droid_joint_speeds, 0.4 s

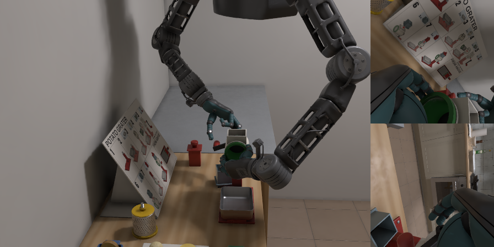R joints 24 29 -89 104 65 -39 -119, 175 99 179, 31 62 -72, -94 32 -12, 71, tips 15 4 124, 24 89 126, 6 90 125, -10 40 66. L joints -19 37 -13 74 115 -79 -14, 209 235 181, -56 -83 0, -72 48 50, 70, tips 15 -7 124, 21 -92 126, 4 -93 125, -12 -87 122. Torso joints 701. Base. Camera 856 1195 749, -41 -83 -37, -89 45 -5

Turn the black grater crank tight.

[-0.09, 0.04, -0.11, -0.09, -0.15, 0.41, -0.38, 0.26, 0.000, 0.000, 0.000, 0.000, 0.000, 0.000, 0.000, 0.000, 0.000, 0.000, 0.000, 0.000, 0.00, 0.00, 0.00, 0.00, 0.00, 0.00, 0.00, 0.43, 0.003, 0.000, 0.000, 0.000, 0.000, 0.000, 0.000, 0.000, 0.000, 0.000, 0.000, 0.000, 0.000, 0.000, 0.000, 0.000]
